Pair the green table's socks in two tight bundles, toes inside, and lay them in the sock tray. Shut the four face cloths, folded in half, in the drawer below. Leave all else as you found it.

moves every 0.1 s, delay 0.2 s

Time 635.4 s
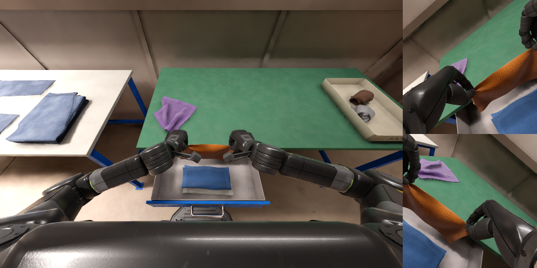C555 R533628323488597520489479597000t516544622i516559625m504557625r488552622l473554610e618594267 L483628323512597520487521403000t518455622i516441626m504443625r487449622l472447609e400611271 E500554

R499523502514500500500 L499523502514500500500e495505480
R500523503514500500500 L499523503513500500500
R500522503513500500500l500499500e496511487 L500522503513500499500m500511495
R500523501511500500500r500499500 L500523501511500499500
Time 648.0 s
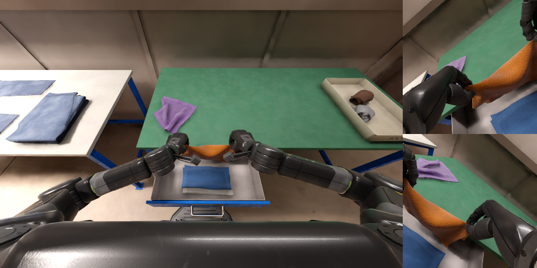C555 R534627325488598518489480597000t517544622i517559626m504557625r488551622l473553610e618594267 L483633326512598518487520403000t515458623i520442626m503445624r488449622l472447610e399611270 E500554

R500468515490500500500t498528485m500490495r500499500l499499500 L500468515491500500500
R503475518 L503475518
R506481521499500500500i501478491m501492497 L506480522499501500500
R511485525502501500500 L511484527502501500500
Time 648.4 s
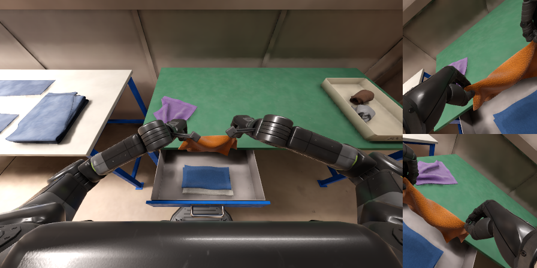C555 R534614330488599505489493599000t518544622i517559626m503554624r488550622l472552610e616587278 L483619330512599505487507401000t515457623i516442625m503445624r488450622l472448610e403606281 E500554

R515487529504501500500 L515485531503501500500e516490521
R517488533504501500500 L517488535504501500500e519489522
R518490536504501500500 L518489537504501500500
R517492537504501500500i503478491 L517492538504501500500
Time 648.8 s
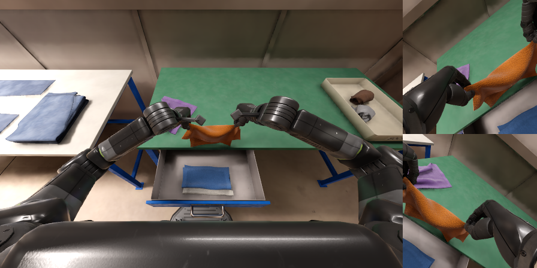C555 R538609340488599507490491599000t518544622i516558626m503553624r488550622l472552610e616584280 L487614341512599507486509401000t515457623i516442625m503445625r488450622l472448610e409603290 E500554

R515495536504501500500 L515494538504501500500
R513497535504501500500 L512497537505501500500
R510498535505501500500t499526486m501496498r500499500l500499500 L510498536505500499500
R509498535506501499500 L509499537506500499500
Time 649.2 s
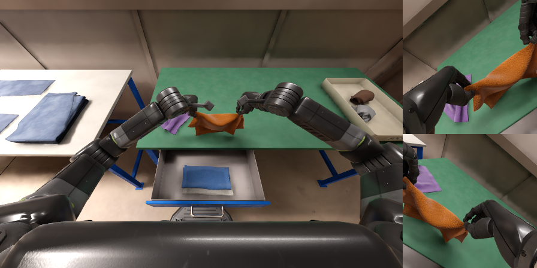C555 R544606354488599512491487599000t521547621i528557626m504549623r488550622l472552610e617582281 L494611355512599511484513402000t515457623i516442625m503445625r488450622l472448610e416599297 E500554

R508499536507501499500t499525486 L508499539507500499500
R509499537507501500500m500495498e493499509 L508499539507501500500
R508500538506501500500i491480491 L508500540507501500500
R508499538506501500500 L508500540506501499500e514490510
